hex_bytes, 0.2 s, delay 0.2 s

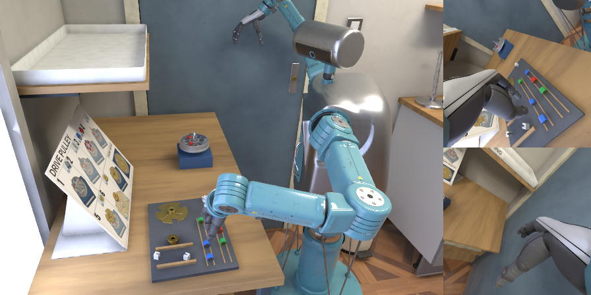R 124 311 1527, 0 100 0, -98 0 21, 96, tips 15 -12 123, 21 106 124, 4 106 125. L -18 611 663, -21 98 -3, 20 1 -98, 11, tips 15 -29 125, 15 -65 126, 6 -43 74. Base. Camera 694, 1 48 88, 100 -2 0

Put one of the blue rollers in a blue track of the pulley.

8008008008008008000008008008008008008008008008008078408237FF80C7F5E32800800800800800800800800800800800800
